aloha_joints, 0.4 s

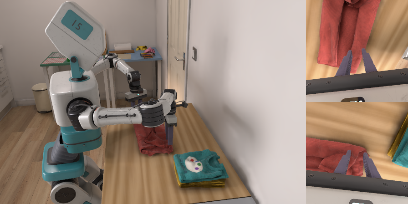R joints 104 38 -108 100 -80 79 67, 470 -177 59, 0 0 -100, -15 -99 0, 41. L joints 100 38 -98 119 -84 81 5, 382 112 71, 2 -6 -100, -96 -27 0, 32. Torso joints 269. Base. Camera 49 -1171 795, 29 86 -43, 94 -33 -2
[1.751, 0.670, -1.718, 2.072, -1.472, 1.408, 0.095, 0.25, 1.818, 0.672, -1.884, 1.737, -1.404, 1.384, 1.176, 0.32, 0.269, 0.000, 0.000, 0.000]

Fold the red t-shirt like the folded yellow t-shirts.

[1.753, 0.518, -1.693, 2.128, -1.532, 1.353, 0.620, 0.25, 1.818, 0.672, -1.883, 1.738, -1.404, 1.385, 1.175, 0.32, 0.269, 0.000, 0.000, 0.000]
